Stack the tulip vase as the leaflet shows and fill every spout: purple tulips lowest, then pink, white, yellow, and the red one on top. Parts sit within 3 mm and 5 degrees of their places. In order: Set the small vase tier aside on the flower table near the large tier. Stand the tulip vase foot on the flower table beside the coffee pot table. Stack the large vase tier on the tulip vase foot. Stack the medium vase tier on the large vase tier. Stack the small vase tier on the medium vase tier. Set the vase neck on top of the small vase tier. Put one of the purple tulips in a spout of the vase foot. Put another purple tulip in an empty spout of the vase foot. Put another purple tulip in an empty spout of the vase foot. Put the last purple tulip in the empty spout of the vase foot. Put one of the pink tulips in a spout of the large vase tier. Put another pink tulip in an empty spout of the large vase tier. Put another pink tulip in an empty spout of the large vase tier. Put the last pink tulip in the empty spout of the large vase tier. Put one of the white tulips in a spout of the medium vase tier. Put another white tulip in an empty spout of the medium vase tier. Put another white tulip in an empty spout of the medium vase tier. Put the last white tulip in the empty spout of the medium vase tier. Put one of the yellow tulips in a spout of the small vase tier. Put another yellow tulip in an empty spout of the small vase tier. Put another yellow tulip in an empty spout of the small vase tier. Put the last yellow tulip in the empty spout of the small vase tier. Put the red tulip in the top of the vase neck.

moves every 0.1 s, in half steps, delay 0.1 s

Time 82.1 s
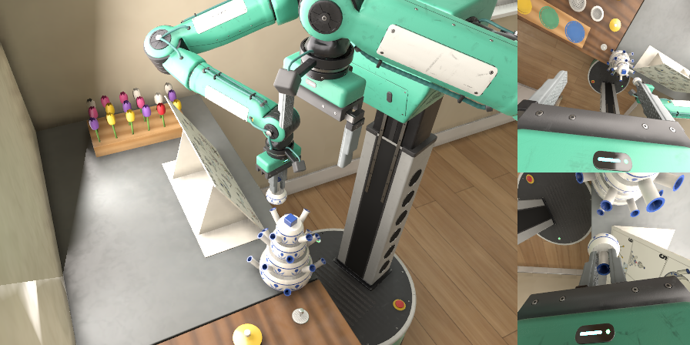C543 R517719463500600500422500437016e444651522 L523616385500600500432500574110e610583359

R523406444500494500500
R523420429500494500500
R519438418500494500500
R514464413500496500500
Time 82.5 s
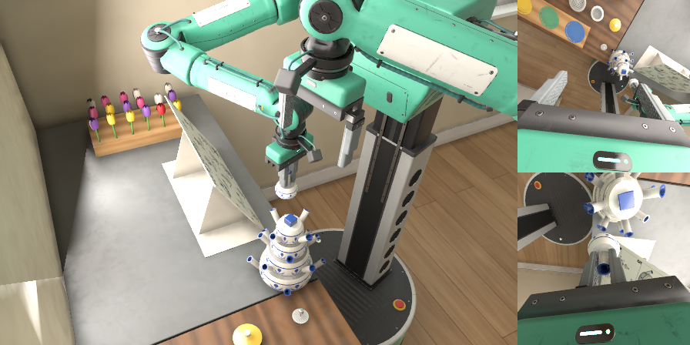C543 R522701449500600500426500433016e446642507 L523616385500600500432500574110e610583359

R509486416
R505502435498498500500
R501506459
R500504484
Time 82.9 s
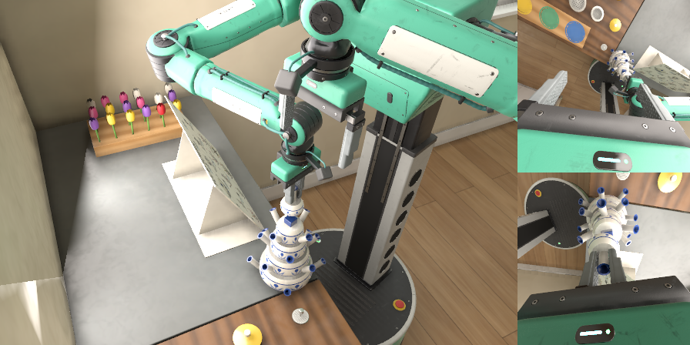C543 R523699433500600501427501432016e452639494 L523616384500600500432500574110e610583359

R499500498
hold
hold
hold
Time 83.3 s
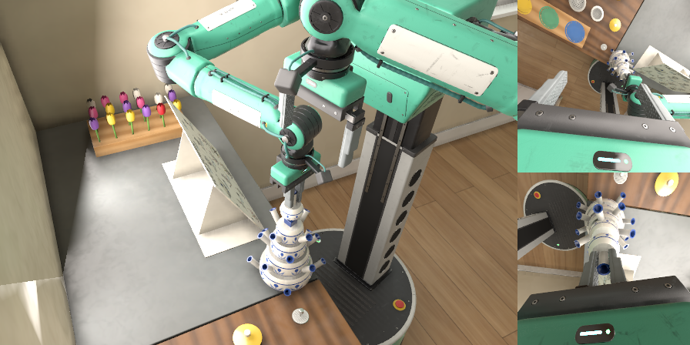C543 R523699432500600500427500432016e453639493 L523616384500600500432500574110e610583359

hold
R501500504
R501500506
hold
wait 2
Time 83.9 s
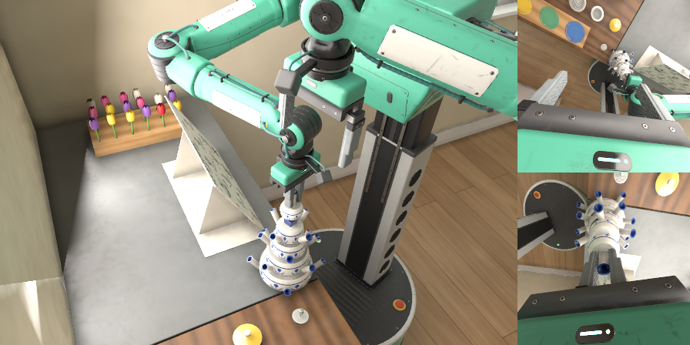C543 R523699432500600500427500432016e453640493 L523616384500600500432500574110e610583359

R500504502500500502500
R500512500
R500516500500502502500
R500516502
R499516504
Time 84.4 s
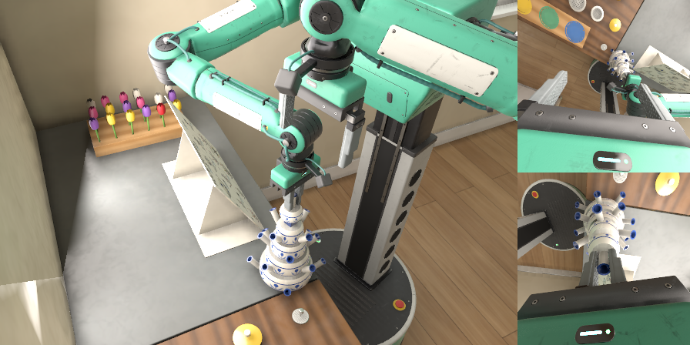C543 R523702432499600500427499432016e453641493 L523616384500600500432500574110e610583359

R499516504
R501516504
R501514502
R500508502
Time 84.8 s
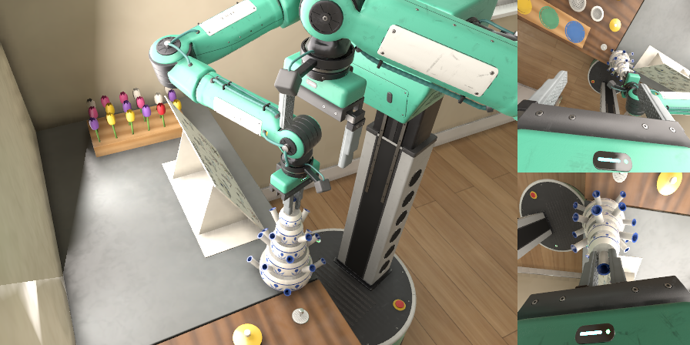C543 R523706432499600500426499432016e454643493 L523616384500600500432500574110e610583359

hold
hold
hold
R501498504500500500528
hold
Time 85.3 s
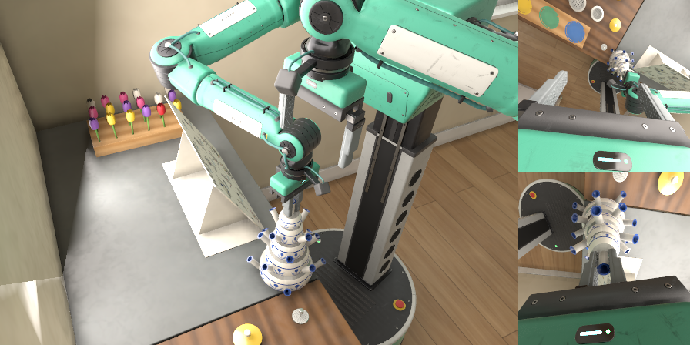C543 R523707432499600500426499432016e454644493 L523616384500600500432500574110e610583359

hold
hold
R501490502
R501472502
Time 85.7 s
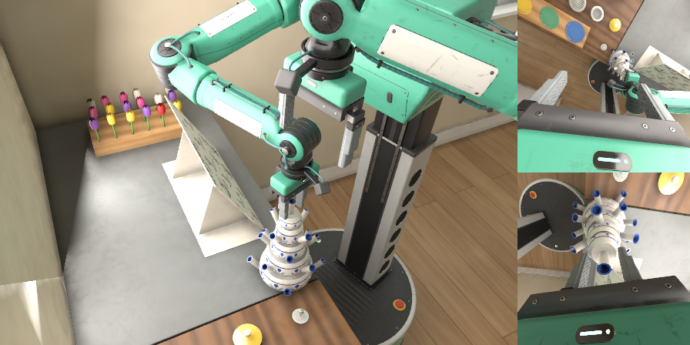C543 R523707432499600500426499432044e454644493 L523616384500600500432500574110e610583359

R499454504e495470497
R496440507
R479438522500498500500
R453450544499496498500
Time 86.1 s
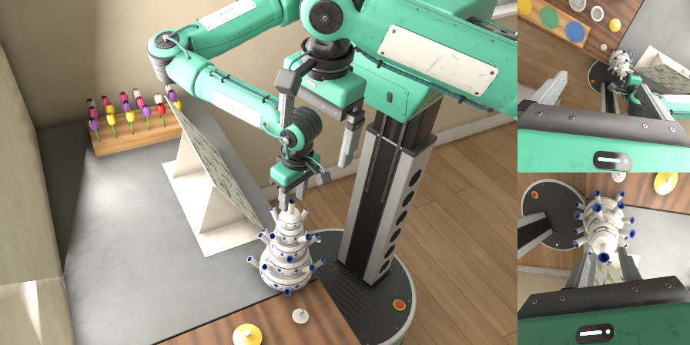C543 R522698432499600500426499433044e452638493 L523616384500600500432500574110e610583359

R430466562497494495497
R420478570497494493500
R417486573497494493500
R420490572497494493500
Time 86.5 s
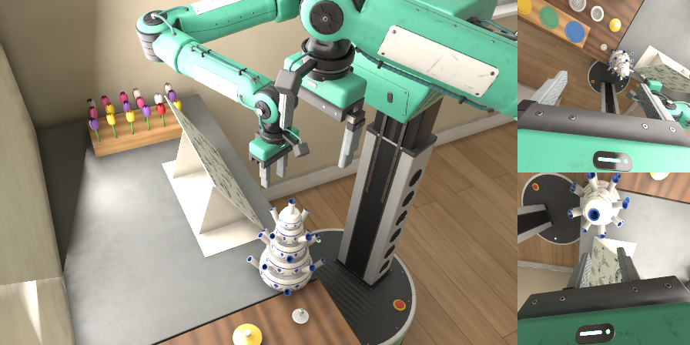C543 R509690443502600498429500430041e443634511 L523616385500600500432500574110e610583359

R422492572497492495500e474484628
R424492573497492495500e485484626
R423494574497492493500e495488628
R425496575497492493500e504490624
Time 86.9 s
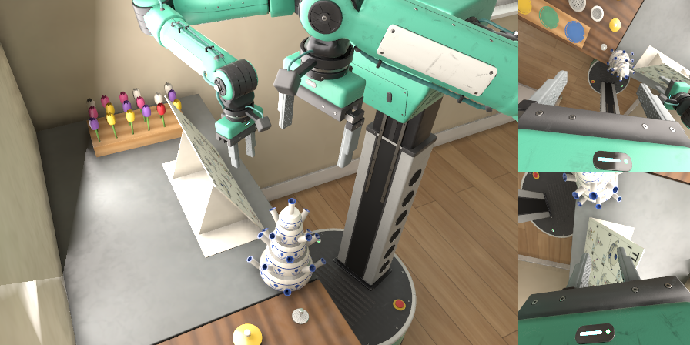C543 R492689458507600496433502426041e437631539 L523616385500600500432500574110e610583359

R427494577497494495500e510484624
R428494580496494493500
R432496581496492493500
R434496581497492495500
